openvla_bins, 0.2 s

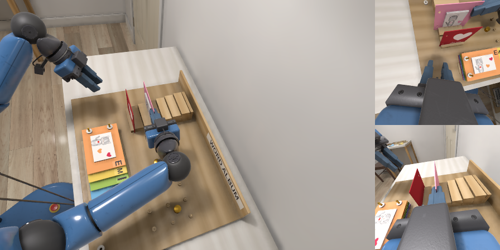R -109 -34 719, -36 -62 69, 93 -24 27, 1. L -301 -134 731, 45 50 74, 0 83 -56, 24. Base. Camera 692, 14 -55 -82

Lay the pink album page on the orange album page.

130 122 119 128 128 128 1 128 128 128 128 128 128 65 128 128 128
